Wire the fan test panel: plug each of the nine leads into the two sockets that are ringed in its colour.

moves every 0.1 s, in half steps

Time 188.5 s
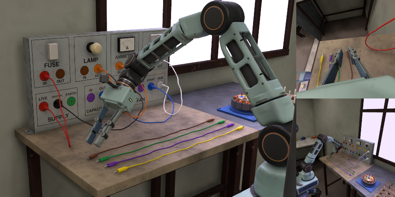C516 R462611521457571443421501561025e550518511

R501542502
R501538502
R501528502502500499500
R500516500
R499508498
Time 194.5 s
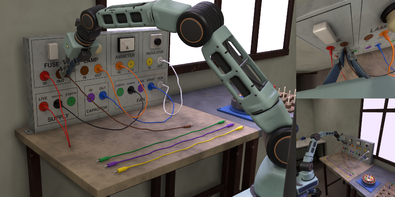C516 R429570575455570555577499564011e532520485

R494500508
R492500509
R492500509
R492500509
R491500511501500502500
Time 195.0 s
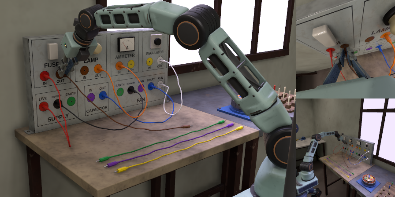C516 R428570577455570555577499564011e530522487

R491500511
R489500512
R488500514
R486500515
R488500514
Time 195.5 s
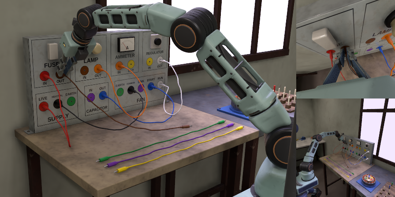C516 R427570579455571555577499564011e529524489

R484500517
R483500520
hold
hold
hold
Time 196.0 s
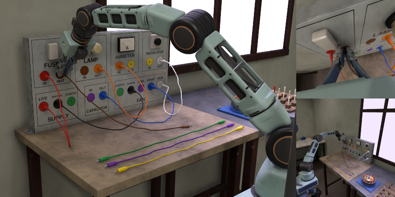C516 R426570579456572554577499564011e528525490

R494502506
R501502498
R503502497
hold
hold
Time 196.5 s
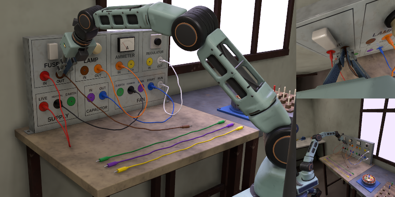C516 R426570579454569556577500564011e530523488

R502502499498500499514
hold
hold
hold
R499498498
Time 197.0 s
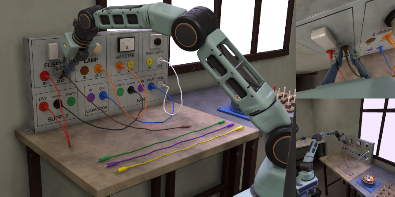C516 R427571578454570555577500564025e530523488

R503494497
R506488492
R514480485
R522472477500504500500
R539466471500514500500
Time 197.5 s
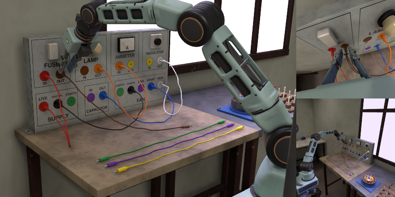C516 R431565575456570556578500562025e533519485

R556470472500526500500
R571482478500534500500
R578494487499536498500
R582504494499536498500
R583508498499538498500
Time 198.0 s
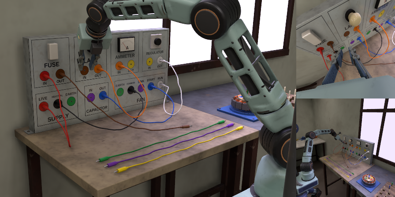C516 R451562570474570567594500535025e539513472

R584512500499538498500
R582516502499538498500e503498468
R581520507499536498500e498502473
R581522507499536496500
R580526509499538498500
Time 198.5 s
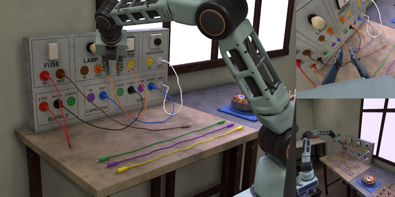C516 R473567571498570571600500502025e541512465

R577530512499538498500
R574534515499538498500
R570536516499536498500
R570538516499536498500
R572538518499536498500
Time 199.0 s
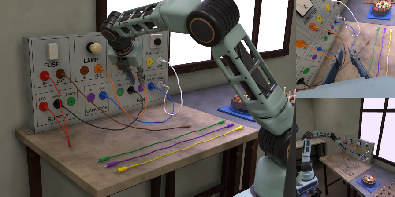C516 R491575574521570568596499471025e536515463

R570538518500536500500
R568538517500536500500
R568542517498536501500
R568544517498536501500
R568544519500536500500
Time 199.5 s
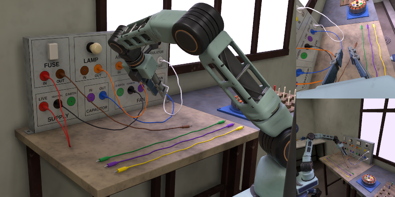C516 R512588579544571555578500438025e529521467

R564544518500536500500
R562546519499536498500
R562548517499536498500
R560552517500536500500
R556550519500534500500
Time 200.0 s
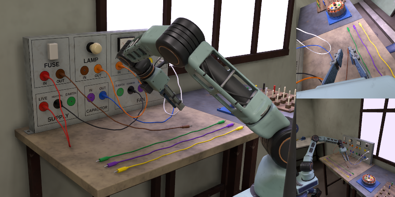C516 R527600584559570539556499417025e520530478

R543546516500526500500
R529538512501518502500
R516522505
R507512504500502500500
hold
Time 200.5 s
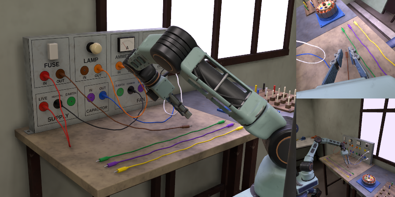C516 R535608587564571530543499410025e517536485

R500502500
hold
hold
hold
R499510502
R499524502
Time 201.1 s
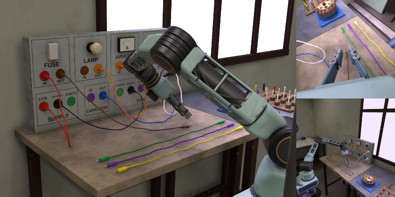C516 R535609587564571530543500410025e517536485

R497536503
R497542503
R499536502501498502500
R500526500
R499516498
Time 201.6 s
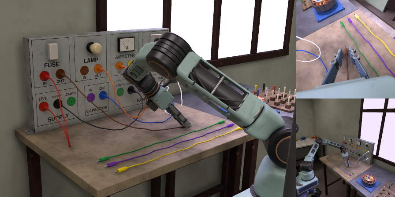C516 R534618587564571531543500410025e514540486

R498510501500500500500
hold
hold
R500502500500500500490
R500502500500500500490
R500504500500500500490
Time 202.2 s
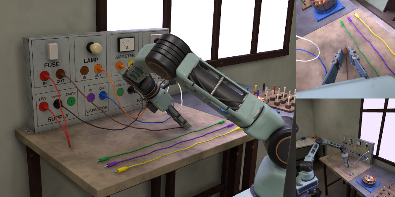C516 R534619587564571531544500410018e514541486

R500502500500500500482
hold
hold
hold
hold
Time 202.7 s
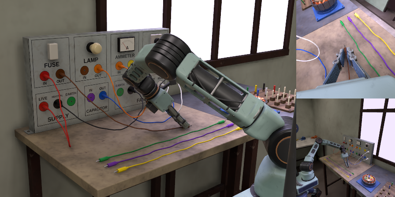C516 R534620587564571531544500410011e514541486

hold
hold
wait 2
R500496500
R500486500
R498468501500492500500
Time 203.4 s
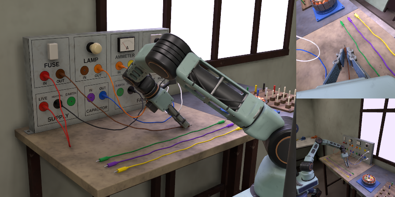C516 R534618587564571531544500410011e514540486

R493452498500482500500
R482440495500474500500
R470436492500466500500
R462438491500462500500
R457442490500462500500
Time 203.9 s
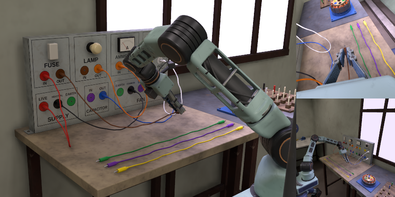C516 R528603586553571546566500425011e523527475

R451444490500464500500
R448446489502464499500
R447448489502462499500
R444450488500462500500
R442454488500462500500
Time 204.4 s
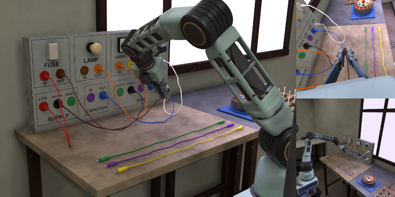C516 R514588583534571562588500452011e535516466

R441456491500462500500
R438458490500462500500
R434460491500462500500
R434462491500462500500
R435464493501462502500
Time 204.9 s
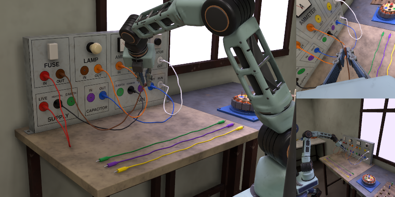C516 R497577580510571570599500486011e546510466

R433466493501462502500
R430468496500462500500
R427472501500462500500
R428476503501462502500
R426478506501462502500
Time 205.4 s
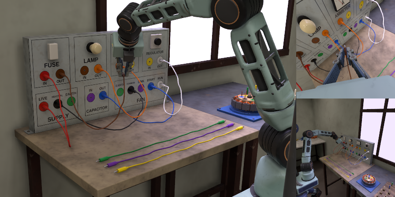C516 R479569580487571570598499518011e551507471

R428482510501462502500
R427488514501462502500
R428492518501460502500
R432500523501460502500
R438508529501464502500
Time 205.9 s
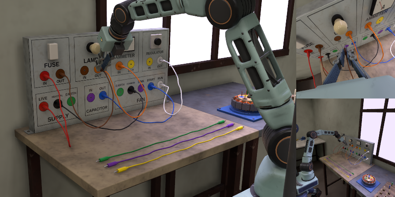C516 R458566584462571559584500555011e549509482

R450518534501474502500
R464524534500484500500
R480518523
R489510512
hold
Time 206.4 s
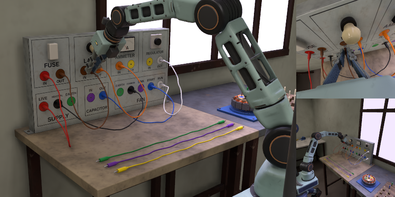C516 R450570591454571554576500566011e544513491

hold
hold
hold
hold
R499500502
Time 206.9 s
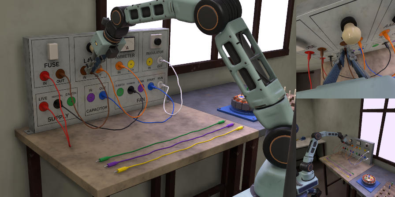C516 R449570591454571554576500565011e544514491

R497500503500496500500
R497500503
R495500506
R494500506
R492502509
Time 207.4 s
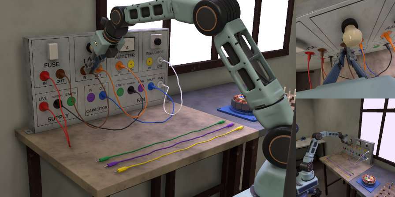C516 R448570592453571553575500567011e543514493

R494498508
R494500508
R492500509501500502500
R493500511
R493500511
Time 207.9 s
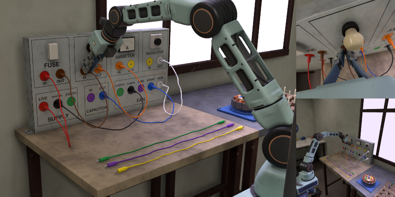C516 R447570594453571553574500567011e542516495

R491500511
R490500514
R488500514
R490500514
R486500517
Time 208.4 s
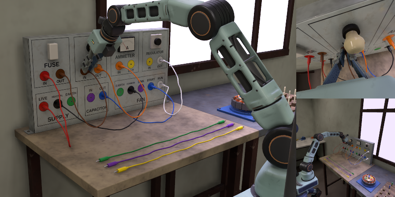C516 R446570595453571552575500567011e540518496

R485500519
hold
hold
hold
R494500508
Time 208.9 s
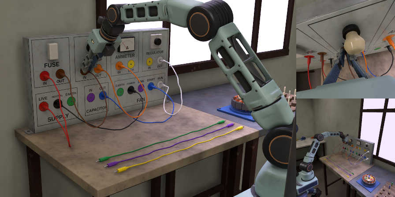C516 R446570595454572552575500567011e539518497

R502502499
R503502497
hold
R502500499
hold
R502500499499500498513
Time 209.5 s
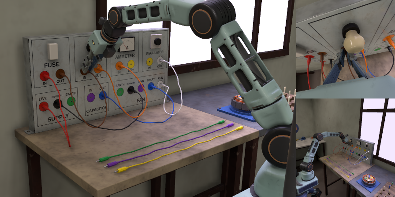C516 R446570595452570553574500567011e541516495

hold
hold
hold
hold
R503496497
R506490492
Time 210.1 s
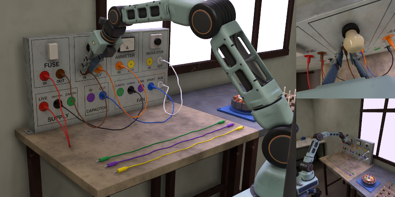C516 R446570595453571553574500567024e541516495

R514478485
R522470477500498500500
R530470462498486501500
R532476448498474501500
R534490446500468500500
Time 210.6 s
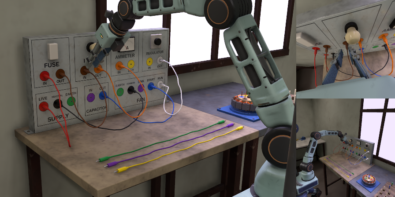C516 R451564588449570549570500572024e552509491

R528504441500464500500
R526512442500464500500
R526516442499464498500
R524520441499464498500
R522522441498462499500
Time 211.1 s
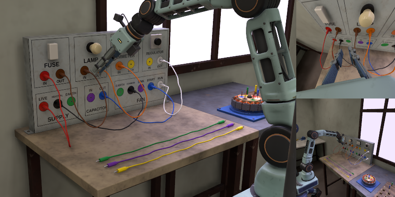C516 R460567570435570528540500592024e567504489

R522524443498462499500
R520528444500464500500
R518532442500464500500
R518536442500462500500
R518540442499462498500
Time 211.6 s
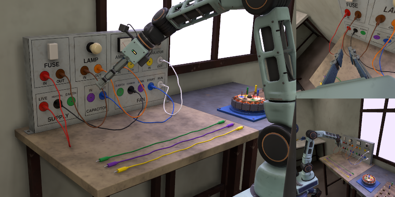C516 R464573556429570507510500600024e572502488

R519542438499464498500
R522544435499464498500
R521546433498464501500
R519550433498464501500
R519552432500462500500
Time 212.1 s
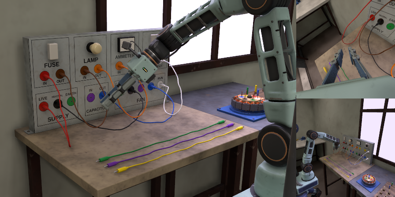C516 R470587537432570480473501596024e572503490

R516552435499464498500
R512556438499464498500e476510518
R509558439500464500500e469512522
R503558443500466500500
R498550459499472498500
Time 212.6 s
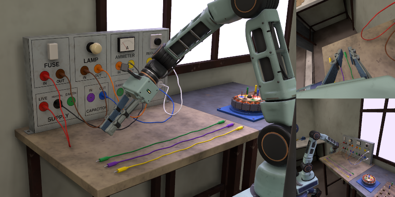C516 R473602520442570459443500582024e566505495

R494540473499480498500
R493524485500490500500
R496514493
hold
hold
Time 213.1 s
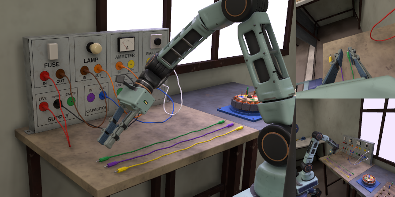C516 R472609515447570453435501576024e562508499

hold
hold
hold
R499512502
R499526502
R499540502
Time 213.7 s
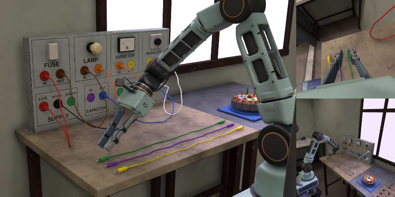C516 R471611516447571454435501576024e561509501

R499544502502500501500
R501538502
R500528500
R500518500
R500510500
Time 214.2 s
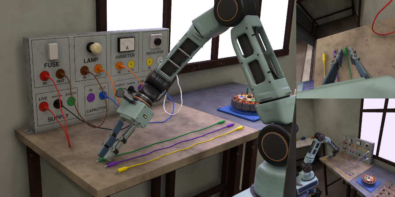C516 R471620516446571454435500576024e558511505

hold
hold
R500504500499500498490
R500504500499500498490
R500504500500500500490
R503504497500500500483
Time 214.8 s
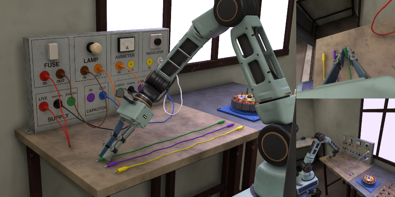C516 R471620516446570454435500576014e558512505

hold
hold
hold
hold
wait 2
R502496499
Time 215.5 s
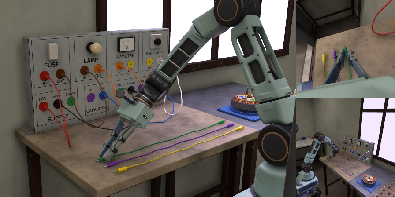C516 R471620516446570454435500576011e558511505

R502488499
R499470502499504498500
R496454507499512498500
R494438521499524498500
R489428533498532499500
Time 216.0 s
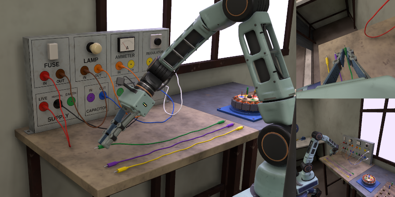C516 R471611518443571460443501582011e562508499

R486424544496536499500
R482428551496536499500
R481430556498536499500
R483436555498536499500
R483438560496538501500
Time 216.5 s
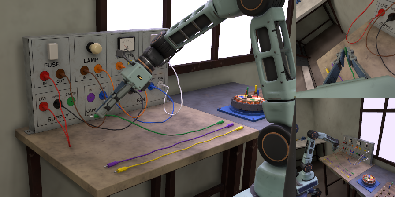C516 R466590534432571481477505597011e569503491

R483442562496536501500
R482446564496536501500
R482452564498538501500
R484460563498538501500
R485466561496536501500
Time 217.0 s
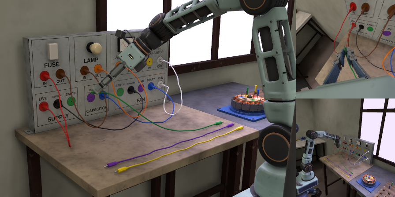C516 R462577549429570501508508599011e570502488

R485476553496536501500
R486486542498538501500
R488494531498538501500
R492498523497536503500
R493502519497536503500
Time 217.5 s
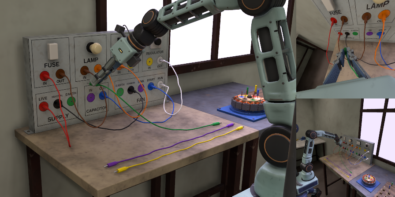C516 R459574560432570522541511590011e569502486

R493504517498538501500
R490506516498538501500
R489508518497536503500
R484516522497536505500
R475528527497532503500
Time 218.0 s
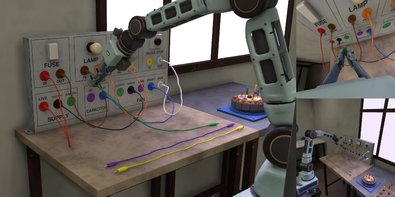C516 R455577566443569544571515569011e563503483

R459548536499520502500
R449566547
R444574550
R447570545
R459556536
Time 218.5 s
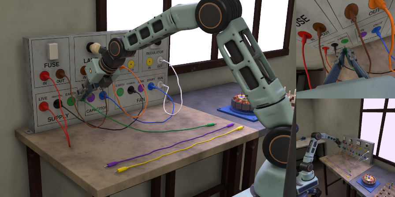C516 R441594578445569547575515565011e544513491

R470538526
R483520513500500500500
R492512509
hold
hold
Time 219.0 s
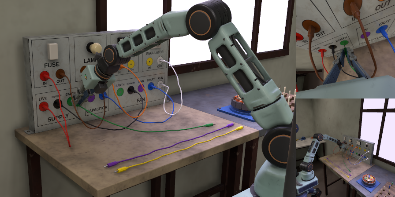C516 R438598581445569547575515565011e539518495

hold
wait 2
R498500501
R499498502
R499496504500502500500
R499496504
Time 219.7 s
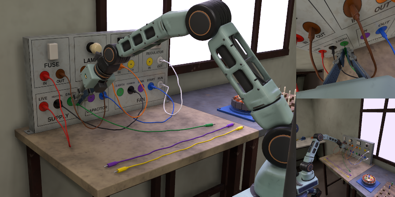C516 R438598582446569548575515564011e539518495

R497498503
R495500506
R494500508
R494500508
R494500508
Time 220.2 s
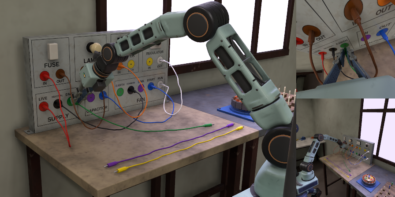C516 R437598583446569548575515564011e538519496

R492500509
R492498509
R490498509
R489498512
R489498512
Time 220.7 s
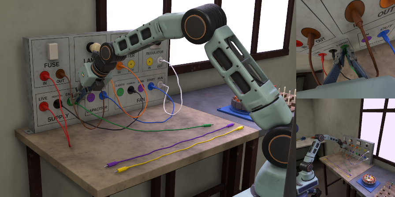C516 R436598585447570547576515564011e536520497

R488498514503500503500
R486500517
R485500519
R483498520
R484498517
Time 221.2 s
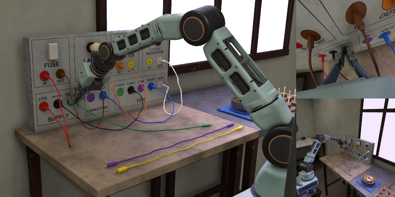C516 R435598586447570547575515564011e535522498

hold
hold
R494498508
R502500499
R501498498
